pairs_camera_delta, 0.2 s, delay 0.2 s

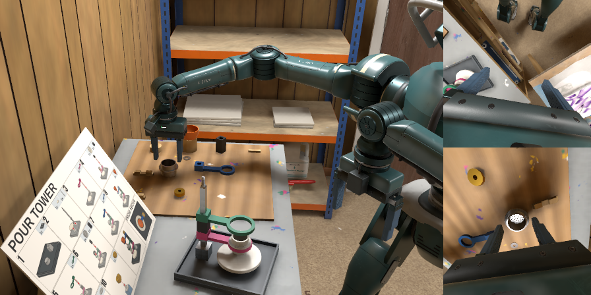R -158 25 1362, -1 87 48, -99 -9 14, 60. L 272 137 907, -1 87 49, 60 40 -70, 110. Base. Camera 754, 1 -87 -49

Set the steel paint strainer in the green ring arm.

R: position x=+1 y=+19 z=+11 rotation rx=-0.1 ry=-0.1 rz=+0.2 | L: position x=+0 y=+0 z=+0 | base forward=+0 left=+0 turn_left=+0.0
